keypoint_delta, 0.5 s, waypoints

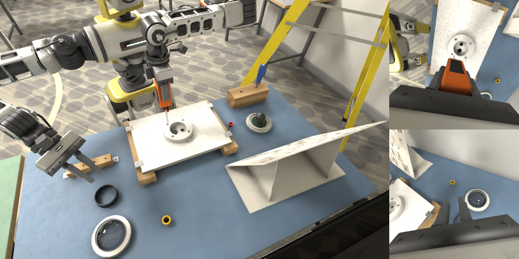R -273 506 258, 70 64 -30, -39 -1 -92, 21. L -103 451 533, 0 100 1, 39 1 -92, 42. Base. Camera 705, 1 77 64, 100 -1 0

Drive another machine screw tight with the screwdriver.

R500501500 L520504450497499507506500489 B500500500
